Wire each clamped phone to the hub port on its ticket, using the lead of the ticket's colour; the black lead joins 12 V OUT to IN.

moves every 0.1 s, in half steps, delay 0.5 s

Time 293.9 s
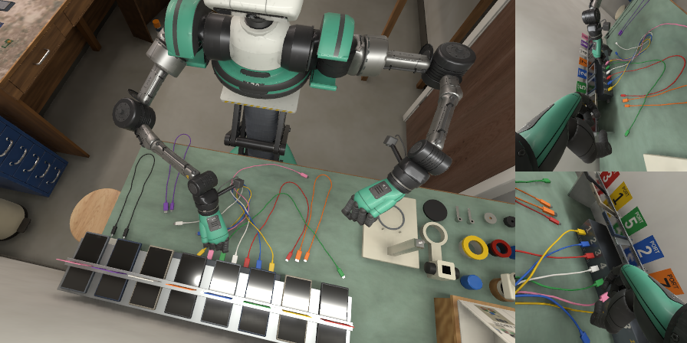C565 R467712292482598489538496407012t518528606i517566608m506544574r490540566l478539559e405668377 L571671297509593464597500524014t517473606i517433608m507456574r490460566l479461560e628632391

R473530508501514496500
R484530503500508498500
R494524501
R498514500
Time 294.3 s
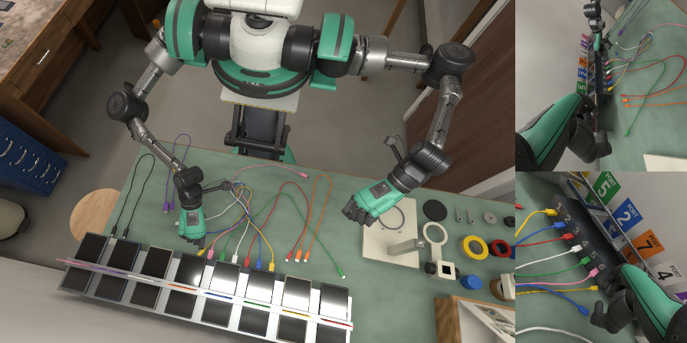C565 R454713296489599495511496401012t518528606i517566608m506544574r490540566l478539559e398668384 L571671297509593464597500524014t517473606i517433608m507456574r490460566l479461560e628632391

hold
hold
hold
R513510505500496500500
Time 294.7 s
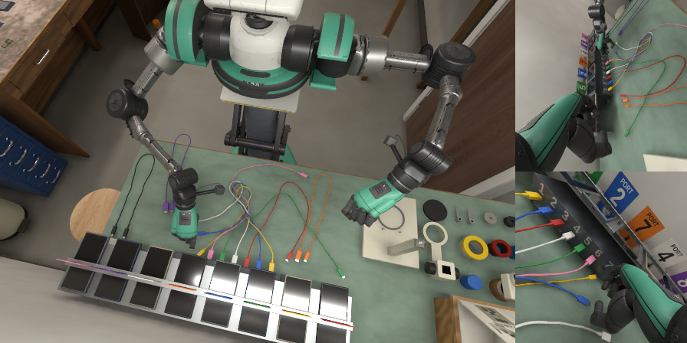C565 R449719297492600497501497400012t518528606i517566608m506544574r490540566l478539559e396670388 L571671297509593464597500524014t517473606i517433608m507456574r490460566l479461560e628633391

R525522509500492500500
R523536509500492500500
R513542505500494502500
R507538503
R502530502
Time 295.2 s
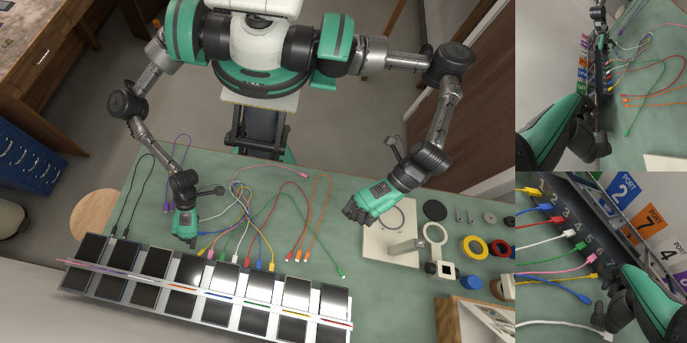C565 R449721297491600497501497400012t518528606i517566608m506544574r490540566l478539559e396671388 L571671297509593464597500524014t517473606i517433608m507456574r490460566l479461560e628633391

R500516500
hold
R498506500502500500500t500502500i500497499m500500499r500500499
Rt500507498i501492497m500500497r500500497l501500498
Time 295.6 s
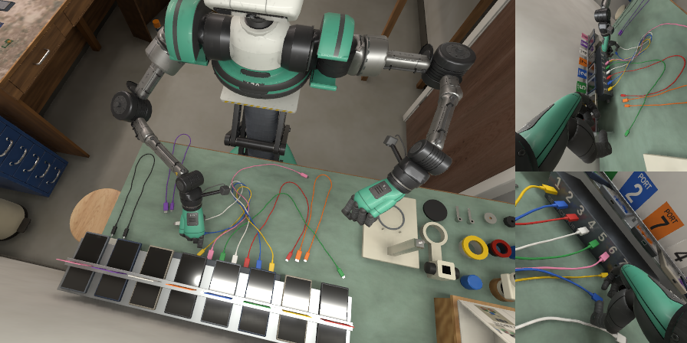C565 R453727299491600496507497400012t518528606i517566608m506544574r490540566l478539559e398673389 L571671297509593464597500524014t517473606i517433608m507456574r490460566l479461560e628633391

Rt501512496i502488495
Rt501510497i502491497m500500497r500500497l501501497
Rt501505499i501495499m500500497r500500497
R498504500t501507498i501494498m500500497r500500497l500500498
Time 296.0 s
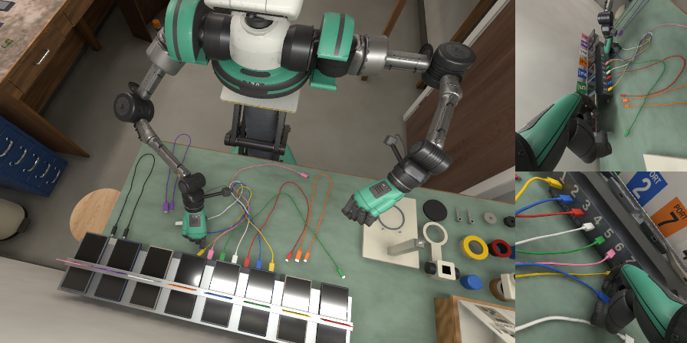C565 R453731299491600496507497400012t518528606i518566607m506544574r490540566l478539559e399675389 L571671297509593464597500524014t517473606i517433608m507456574r490460566l479461560e628632391

Rt501508497i501492497m500500497r500500497l500500498
Rt501509497i501491497m500500497r500500497l500500498
Rm500500497l500501498
Rt501510496m500500497r500501497l500501498
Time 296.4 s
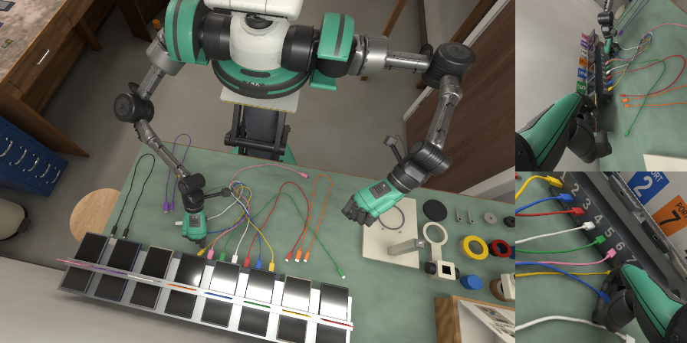C565 R453731299491600497507497400003t518534604i519559605m506544571r490540563l479539557e399675389 L571671297509593464597500524014t517473606i517433608m507456574r490460566l479461560e628633391

hold
Ri502490496m500501498l500501498
Rm500501498r499501499
hold
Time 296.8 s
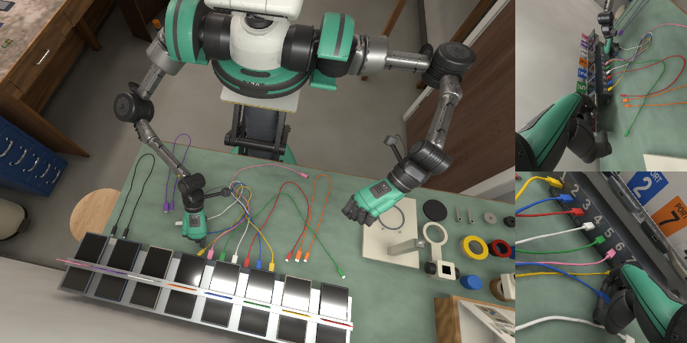C565 R453731299491600496507497400002t518535605i519559606m506544567r490540560l479540554e399675389 L571671297509593464597500524014t517473606i517433608m507456574r490460566l479461560e628632391

hold
R498496500i501491495r500501499
R498482500500498500500
R502464498500492500500t501511495i502489495r500501499e487480495
R506452499500484500500e484472493
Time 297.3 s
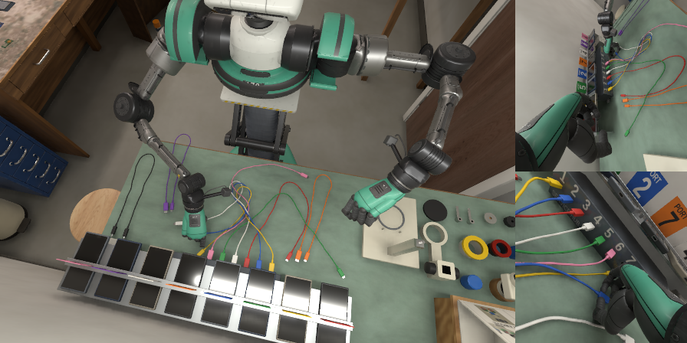C565 R453731299491600496507497400002t518535605i519558607m506545563r490541557l478542551e399675389 L571671297509593464597500524014t517473606i517433608m507456574r490460566l479461560e628632391

R510446498502474500500
R513442495502464500500
R521438491500454500500
R526436488500448500500
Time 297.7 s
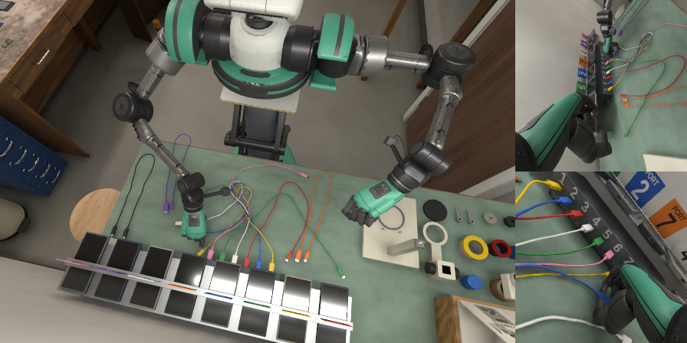C565 R453730299491600496508497400002t518535606i518558607m506545563r490542556l478542551e399674389 L571671297509593464597500524014t517473606i517433608m507456574r490460566l479461560e628633391

R528438488502444500500
R532440487502442502500i500489493
R536442486500442502500
R538444487502442500500
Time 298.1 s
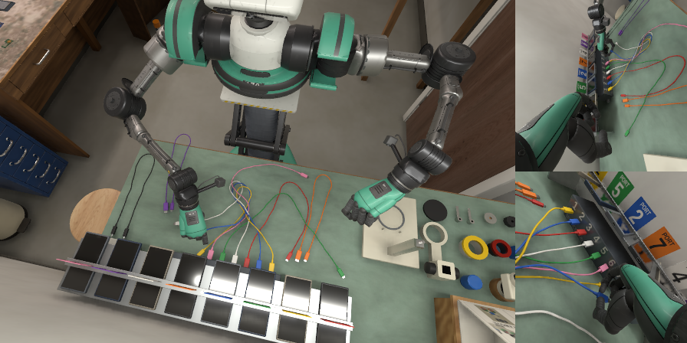C565 R456717298492600495530498405001t518535606i520558608m506545563r490543556l478542551e395668387 L571671297509593464597500524014t517473606i517433608m507456574r490460566l479461560e628632391

R542448487502442500500
R548454483500444500500
R553470482500450500500
R555490482500458502500
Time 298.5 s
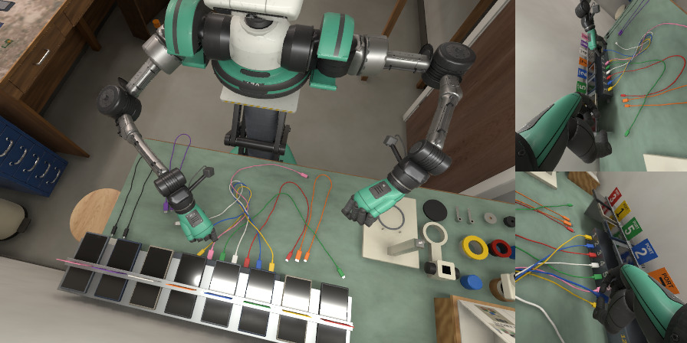C565 R461705295494600493562499422001t518535606i520558608m506545563r490543556l478542551e395661382 L570671297509593464597500524014t517473606i517433608m507456574r490460566l479461560e628632391

R549518479500468502500
R536538476500476500500
R520544471
R509536467
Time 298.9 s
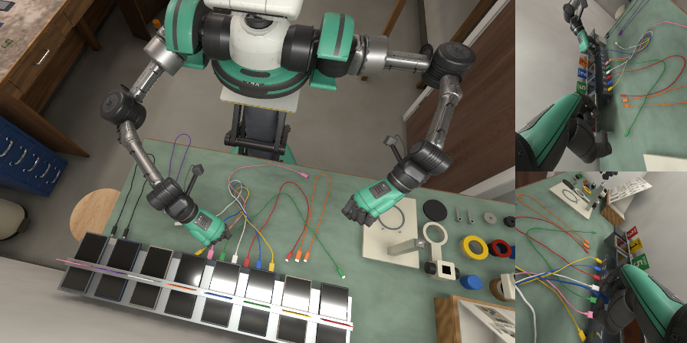C565 R472693291497600492591499459002t518535606i518558608m506545563r490543556l478542551e403657373 L570671297509593464597500524014t517473606i517433608m507456574r490460566l479461560e628632391

R502524471498500500500
R497514478
hold
R500500498500500500500
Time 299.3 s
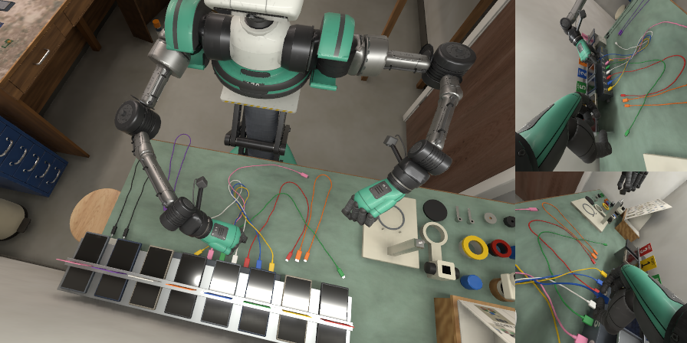C565 R481697287498600492598500479002t518535606i518558608m506545563r490543556l478542551e415657364 L571671297509593464597500524014t517473606i517433608m507456574r490460566l479461560e628632391

hold
R500500500
hold
hold
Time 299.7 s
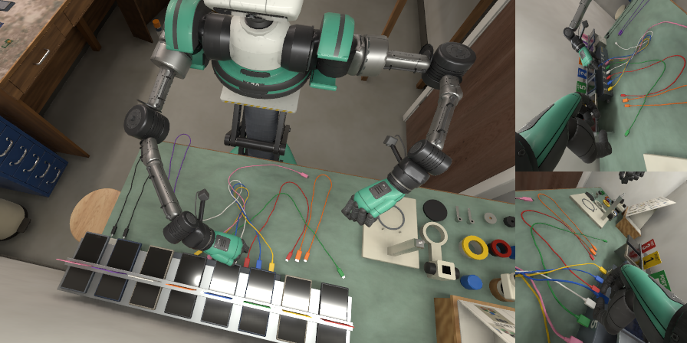C565 R482703281498600491598500480002t518535606i518558608m506545563r490543556l478542551e421658362 L571671297509593464597500524014t517473606i517433608m507456574r490460566l479461560e628632391

R499490496506498499500
R500482492512498499500
R502484489512498499500
R500490492508498498500
R499494494
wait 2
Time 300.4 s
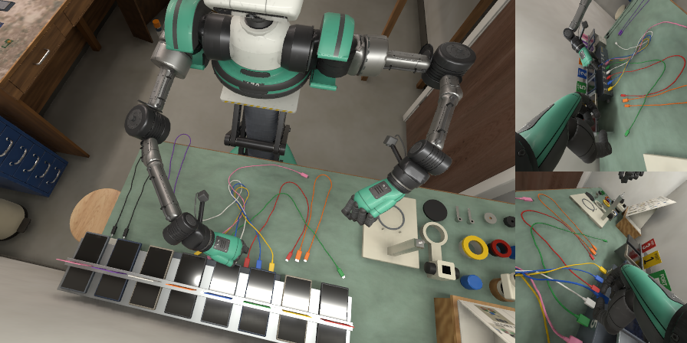C565 R482702281499600493598500481002t518535606i518558608m506545563r490543556l478542551e423657361 L570671297509593464597500524014t517473606i517433608m507456574r490460566l479461560e628632391

hold
hold
R500502500502500502500
R500502498504502501500
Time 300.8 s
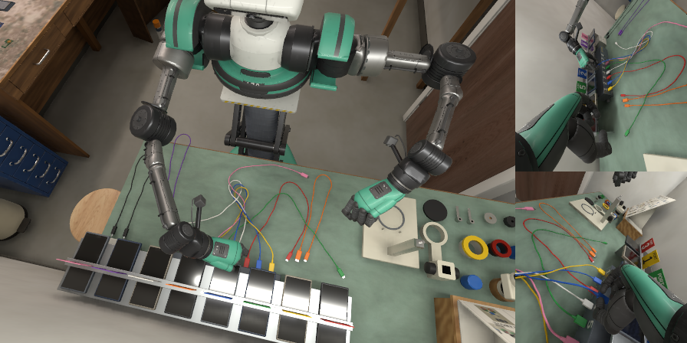C565 R482700279499600499598501482002t518535606i518558608m506545563r490543556l478542551e428654358 L571671297509593464597500524014t517473606i517433608m507456574r490460566l479461560e628632391

R501500496
R499498494
R499498494
R499500496t501508496i502492495
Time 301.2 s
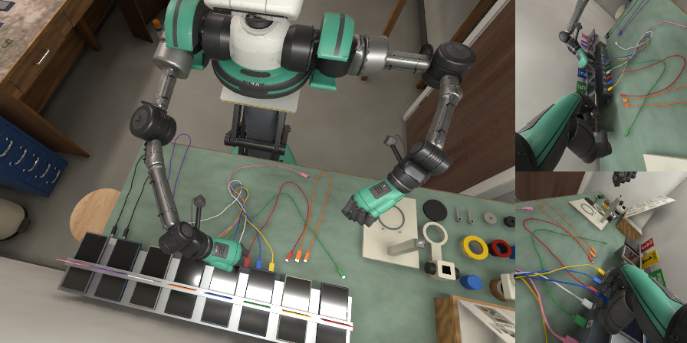C565 R482700279499600499598501482002t518535606i518558608m506545563r490543556l478542551e428654358 L571671297509593464597500524014t517473606i517433608m507456574r490460566l479461560e628632391

R499500496t500505497i501495496
hold
Rr500501500
hold
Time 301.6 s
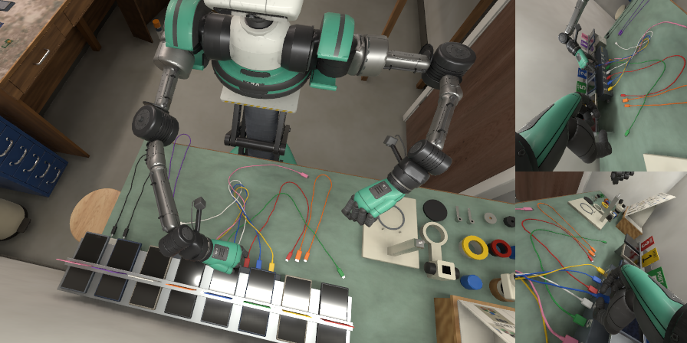C565 R481700278499600501598501481002t518535606i518558608m506545563r490543556l478542551e430653357 L571671297509593464597500524014t517473606i517433608m507456574r490460566l479461560e628632391

hold
R500500502
R501500506
R502500508
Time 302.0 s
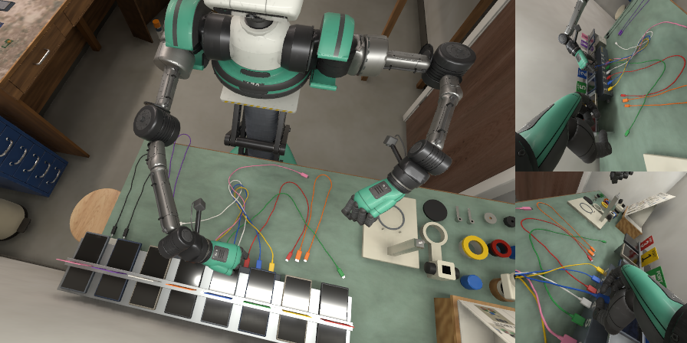C565 R481700277499600501598501481002t517534606i518558607m506545563r490543556l478542551e431652357 L571671297509593464597500524014t517473606i517433608m507456574r490460566l479461560e628632391

R502498508
hold
R500500502
hold
hold
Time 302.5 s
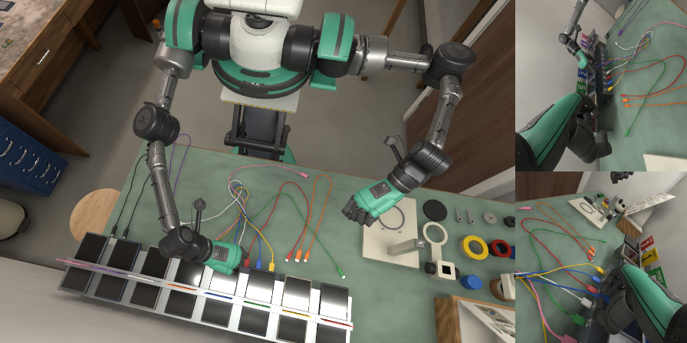C565 R482700278499600501598501481002t517534606i519558607m506545563r490543556l478542551e431653357 L571671297509593464597500524014t517473606i517433608m507456574r490460566l479461560e628632391

hold
R498500500
R496500501 B500502500
R492498502 B500503500
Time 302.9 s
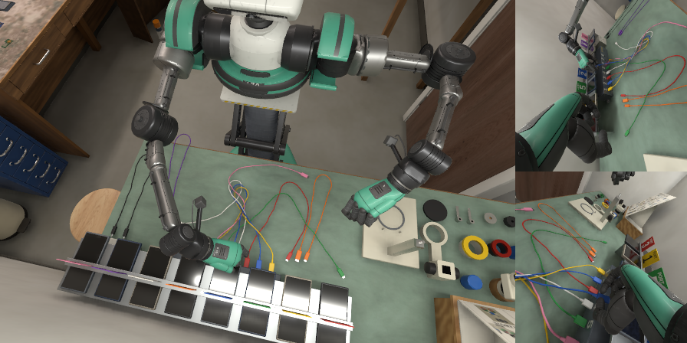C565 R482700279499600501598501481002t517534606i519558607m506545563r490543556l478542551e430653357 L571671297509593464597500524014t517473606i517433608m507456574r490460566l479461560e628632391

R490498502 B500505500
R489500505 B500507500
R487500505 B500508500
R482498504 B501509500
R479498505e480494504 B501511500
R475500506 B500512500
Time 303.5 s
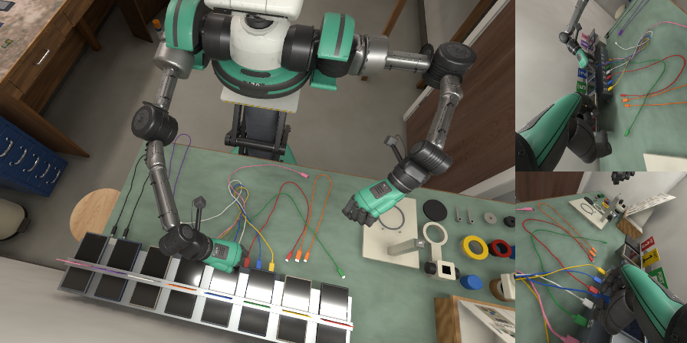C565 R481700279499600501598501481002t517534606i519558607m506545563r490543556l478542551e430653357 L571671297509593464597500524014t517473606i517433608m507456574r490460566l479461560e629632391

R475500506i501496498 B500513500
R474500510 B500514500
R471498508 B501515500
R469500507 B501516500
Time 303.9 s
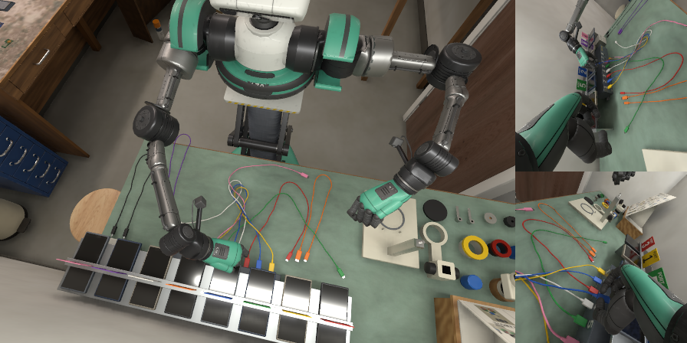C565 R482700279499600501598501481002t517534606i519558607m506545563r490543556l478542551e430654358 L574671296509593464597500524014t517473606i517433608m507456574r490460566l479461560e632632390

R469500507 B501516500
R469500507 B500517500
R467498509 B500517500
R468498511 B500517500
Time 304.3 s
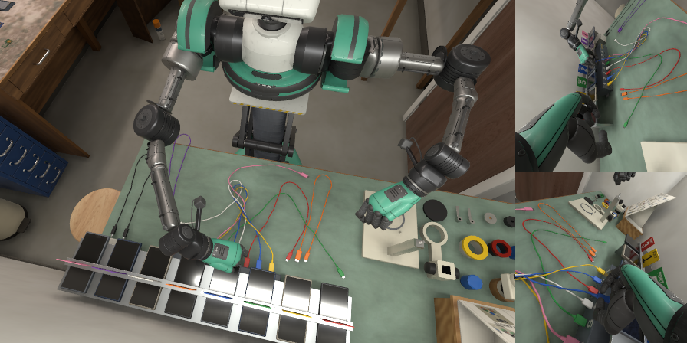C565 R482700279499600501598501481002t517534606i519558607m506545563r490543556l478542551e431654358 L579671295509593464597500524014t517473606i517433608m507456574r490460566l479461560e637632389

R469500509 B500516500
R469500507 B501515501
R469498507 B501515500
R471498506 B500515500
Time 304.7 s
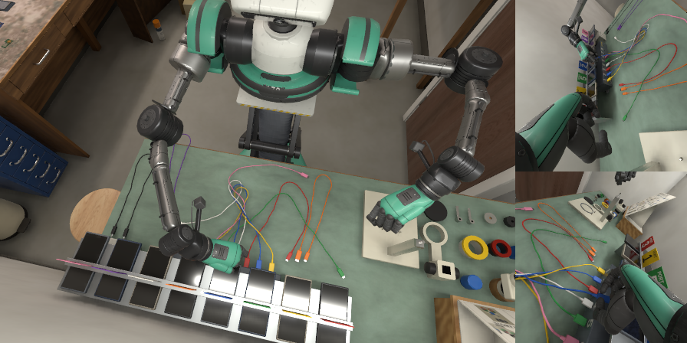C565 R481700278499600501598501481002t517534606i519558607m506545563r490543556l478542551e433654358 L587671293509593464597500524014t517473606i517433608m507456574r490460566l479461560e644632387

R473500508 B500514500
R477500509 B500513500
R477500507 B501511500
R479500505 B500510500
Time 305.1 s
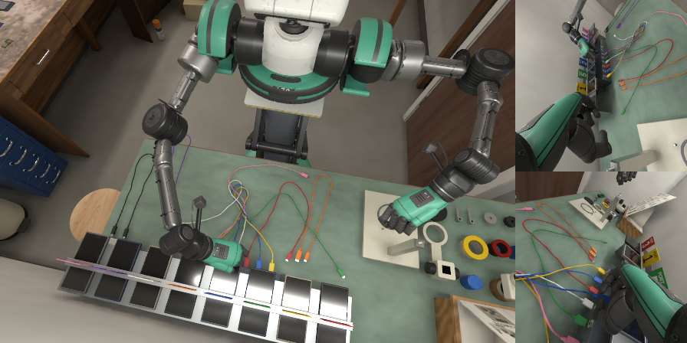C565 R482700279499600501598501481002t517534606i519558607m506545563r490543556l478542551e436655359 L594671292509593464597500524014t517473606i517433608m507456574r490460566l479461560e651632386

R482500502 B500509500
R484500503 B500508500
R491498504 B501505500
R493500504 B500504500
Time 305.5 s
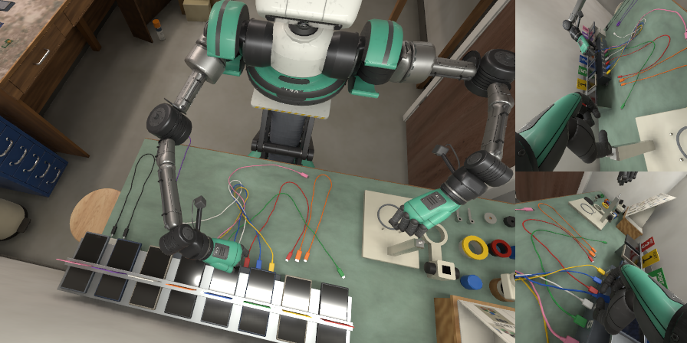C565 R482700279499600501598501481002t517534606i519558607m506545563r490543556l478542551e439655360 L600671290509593464597500524014t517473606i517433608m507456574r490460566l479461560e657632384

R494500501
hold
hold
hold
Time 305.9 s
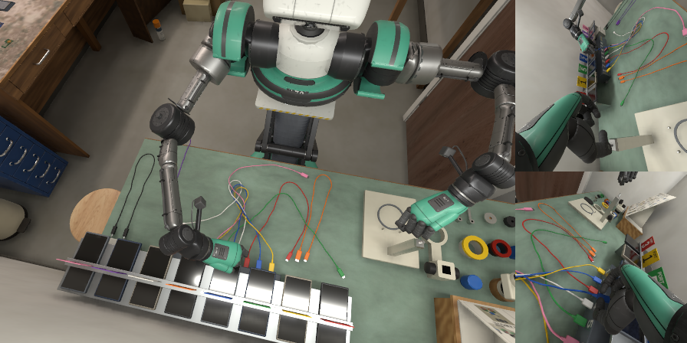C565 R482700278499600501598501481002t517534606i519558607m506545563r490543556l478542551e441655360 L603671289509593464597500524014t517473606i517433608m507456574r490460566l479461560e661632383

hold
R500500500504500499500
R500500500508500498500
R500498500512502497500
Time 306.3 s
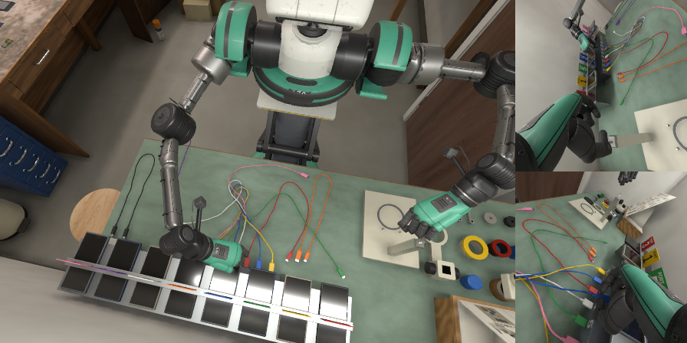C565 R482700279499600501598501481002t517534606i519558607m506545563r490543556l478542551e441655360 L604671289509593464597500524014t517473606i517433608m507456574r490460566l479461560e662632383

R500498500516502497500
R502500500522502497500
R500500500526502496500
R500500498526502496500
